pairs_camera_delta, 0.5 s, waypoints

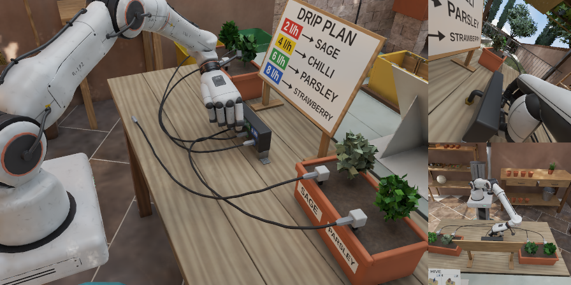R 62 -36 1133, 16 89 43, 29 37 -88, 0, tips 19 53 153, 26 80 156, 9 64 89, -15 61 79, -31 59 73. Base. Camera 683, 0 -81 -59

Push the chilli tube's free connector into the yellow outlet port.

position x=+1 y=-1 z=-1 rotation rx=+0.0 ry=-0.5 rz=+0.0 grip=+1 thumb thumb_x=+6 thumb_y=+15 thumb_z=-7 index index_x=+3 index_y=-16 index_z=-9 middle middle_x=+0 middle_y=+0 middle_z=+0 ring ring_x=+0 ring_y=+1 ring_z=-1 little little_x=+0 little_y=+0 little_z=+0 | base forward=+0 left=+0 turn_left=+0.0
